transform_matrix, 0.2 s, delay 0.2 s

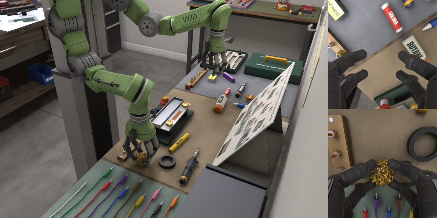R 391 -297 898, 0 0 -100, 100 4 0, 15, tips 19 -16 146, 18 16 146, -18 17 146, -18 -18 146. L 425 235 997, 0 0 -100, 82 -58 0, 47, tips 18 31 147, 18 -32 147, -18 -32 147, -18 32 146. Base. Camera 792 -871 1551, -40 73 -56, 87 49 1
right matrix: -0.041 0.999 0.004 0.391 0.999 0.041 0.002 -0.297 0.002 0.004 -1.000 0.898; gripper: 0.015; thumb: 0.019 -0.016 0.146; index: 0.018 0.016 0.146; middle: -0.018 0.017 0.146; ring: -0.018 -0.018 0.146
left matrix: 0.575 0.818 0.004 0.425 0.818 -0.575 -0.001 0.235 0.002 0.004 -1.000 0.997; gripper: 0.047; thumb: 0.018 0.031 0.147; index: 0.018 -0.032 0.147; middle: -0.018 -0.032 0.147; ring: -0.018 0.032 0.146
base: 0.000 0.000 0.000

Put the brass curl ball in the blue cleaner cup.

right matrix: -0.397 0.918 0.002 0.410 0.918 0.397 0.003 -0.244 0.002 0.003 -1.000 0.945; gripper: 0.001; thumb: 0.019 -0.009 0.143; index: 0.018 0.006 0.143; middle: -0.018 0.008 0.142; ring: -0.018 -0.008 0.142
left matrix: 0.541 0.841 0.002 0.437 0.841 -0.541 0.000 0.251 0.001 0.002 -1.000 0.997; gripper: 0.048; thumb: 0.018 0.032 0.147; middle: -0.018 -0.032 0.146
